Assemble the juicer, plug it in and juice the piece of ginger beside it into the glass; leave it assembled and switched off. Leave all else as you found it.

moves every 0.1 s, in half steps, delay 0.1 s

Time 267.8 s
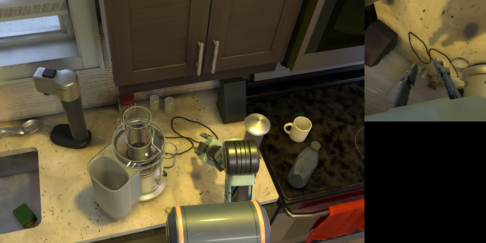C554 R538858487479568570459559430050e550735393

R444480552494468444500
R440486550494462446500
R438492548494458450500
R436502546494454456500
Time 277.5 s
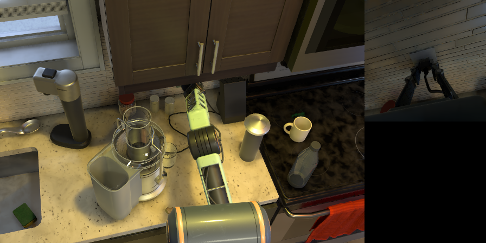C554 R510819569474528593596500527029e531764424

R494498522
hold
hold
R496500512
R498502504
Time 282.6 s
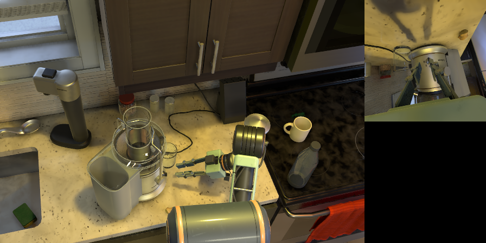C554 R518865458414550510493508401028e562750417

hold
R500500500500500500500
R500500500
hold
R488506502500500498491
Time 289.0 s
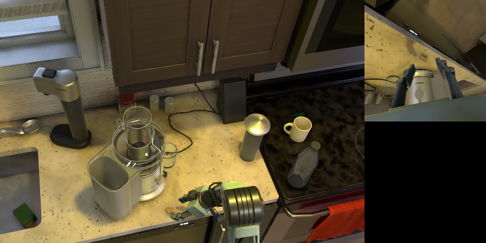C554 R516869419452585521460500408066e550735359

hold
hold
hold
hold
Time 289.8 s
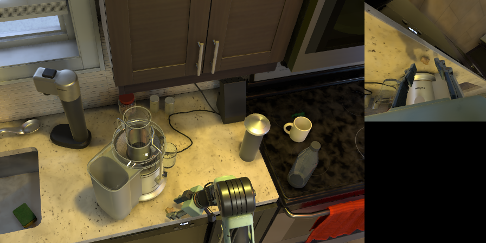C554 R511878423452585521460500408056e547739366

R488524504
hold
hold
R500498500500500500470
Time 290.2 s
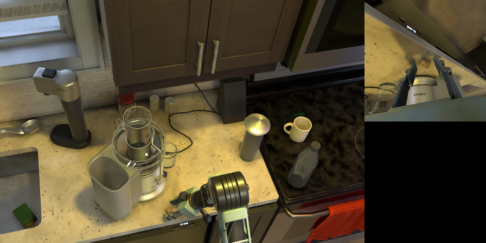C554 R509883424452585521460500408056e544743372

hold
R500500500
hold
hold
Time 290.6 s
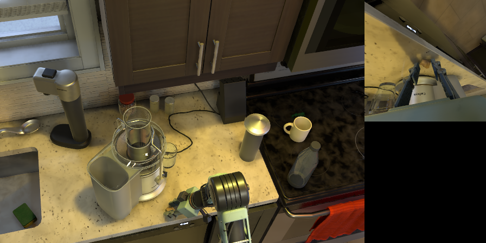C554 R509882424452585521460500408034e544743372

hold
hold
hold
R500500500500500500490
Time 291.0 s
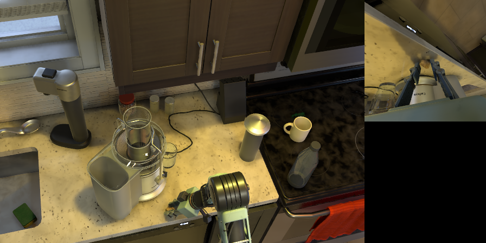C554 R509882424452585521460500408033e544743372

hold
hold
hold
hold
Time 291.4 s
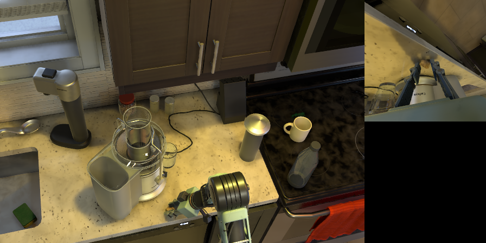C554 R509882424452585521460500408032e544743372

hold
hold
R500500502
hold
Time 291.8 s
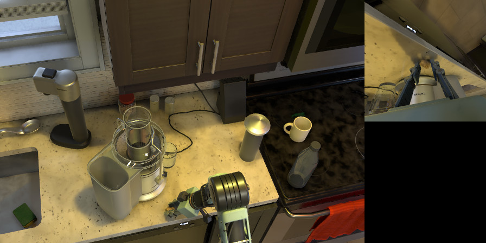C554 R509882424452585521460500408032e544743372

hold
hold
R500456500
R498412502500500502500
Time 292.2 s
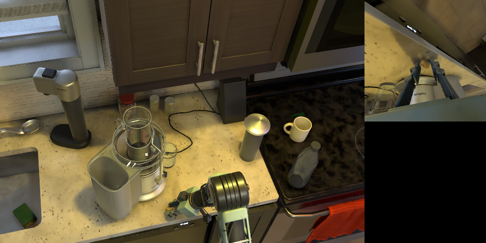C554 R509882424452585521460500408032e544743372

R496388502500498502500
R492384508500496502500
R490378512500494502500
R490372514500492504500
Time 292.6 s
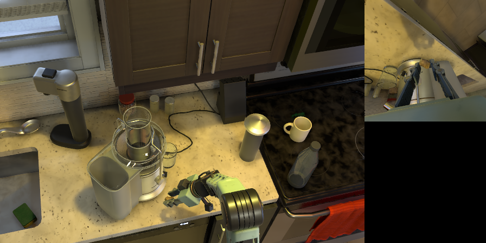C554 R508861425451584521461500408032e549734355

R490370512500490504500
R488374514500490504500
R486374514500492506500
R486370514502492506500
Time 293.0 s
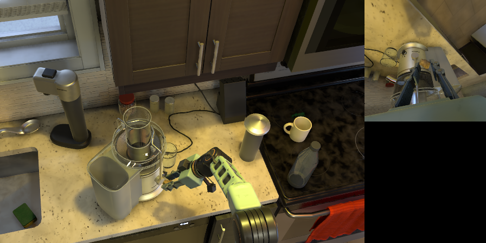C554 R506830428447583518468500405032e555729341

R488372512502492504500
R488370514500492504500
R486370514500490506500
R484374516500490506500
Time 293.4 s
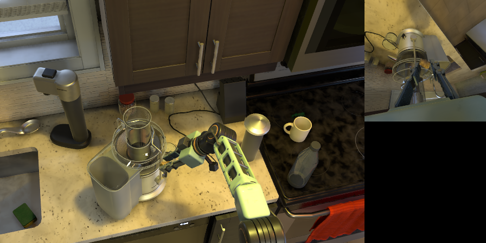C554 R504805430445582516472500404032e558728335

R482378520502492506500
R476384528502492506500
R462398542500492504500
R448416558500494504500
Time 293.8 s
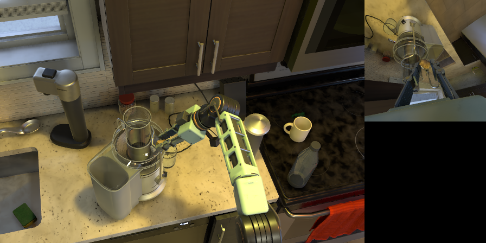C554 R499775435441580513479500402032e556728339

R432454574
R426488582502498504500
R424510586
R428518584
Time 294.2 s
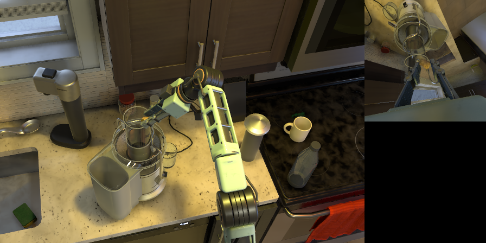C554 R488766448441580511481500402032e547735358

R452516554
hold
hold
hold
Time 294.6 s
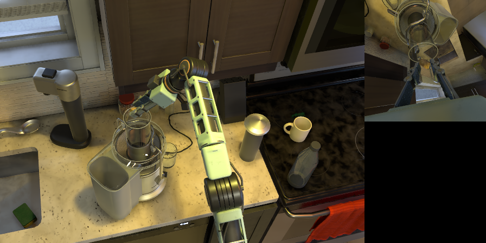C554 R478769459440579511481500402032e540744372

hold
hold
R498502500
R498502502
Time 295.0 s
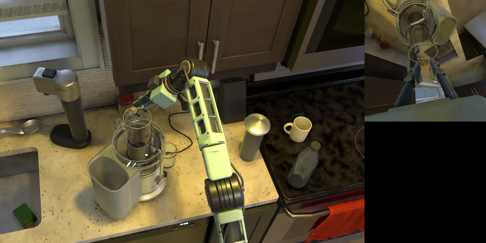C554 R478769459440579512481500402032e541743371

R498504502
hold
hold
hold
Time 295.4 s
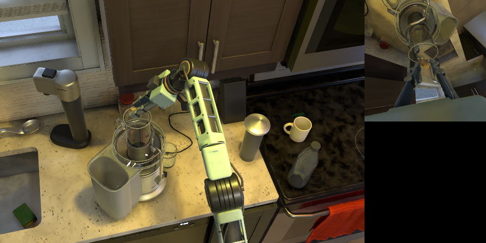C554 R478769460440579512481500402032e540744371

R502518500
R502536498
R502540498
R502532498500500500510
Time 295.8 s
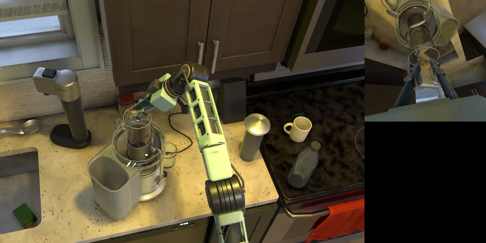C554 R478774459439579511482500402032e541742370

R500520500
hold
hold
hold
